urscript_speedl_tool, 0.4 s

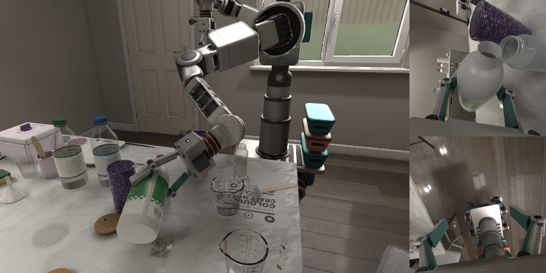R 7 112 1382, 0 100 0, 30 0 95, 144. L -149 352 499, -80 42 -44, 35 91 22, 79. Camera 473, -1 39 92, 100 2 0

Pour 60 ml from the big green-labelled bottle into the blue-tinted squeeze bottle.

speedl(in_tool([0.000, 0.000, 0.000, 0.00, 0.00, 0.00]), a=5) # right
rq_move(0) # right
speedl(in_tool([0.000, 0.000, 0.000, 0.00, 0.00, 0.00]), a=5) # left
rq_move(132) # left
